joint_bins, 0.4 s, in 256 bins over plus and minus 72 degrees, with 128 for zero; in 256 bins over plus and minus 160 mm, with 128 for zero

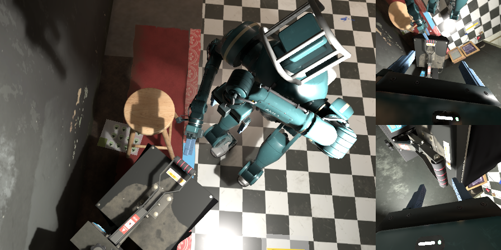R joints -18 27 -24 114 28 -19 -91, 400 -103 783, 76 53 -37, -42 -4 -91, 66. L joints 144 8 -100 75 143 -102 68, 352 -13 1289, 0 0 -100, 0 100 0, 110. Torso joints 395. Camera 767 192 2289, -28 -24 -93, -74 67 5

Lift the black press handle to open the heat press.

136 123 123 117 127 131 127 132 128 128 128 128 128 128 128 255 128
